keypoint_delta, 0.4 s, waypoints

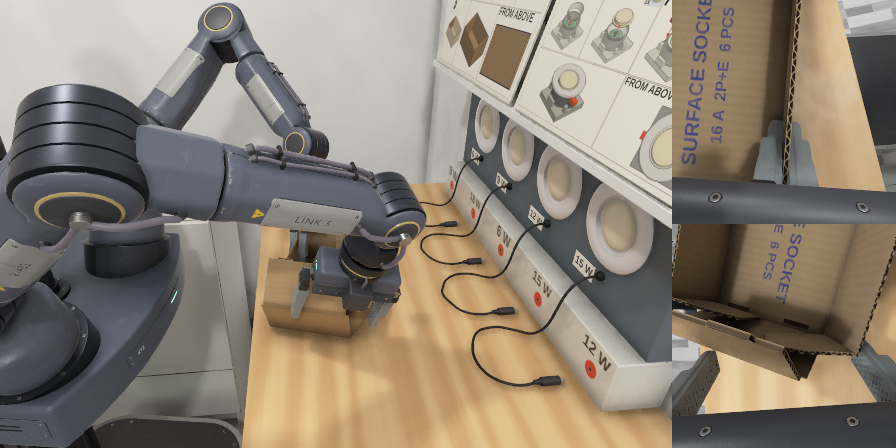R -5 452 536, -29 92 28, 96 26 13, 109. L -79 497 729, -9 90 -42, -98 1 22, 2. Base. Camera 517, -1 49 87, 100 1 0

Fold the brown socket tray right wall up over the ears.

R478491523504502508506501491 L500506501503498497494499499 B500500500
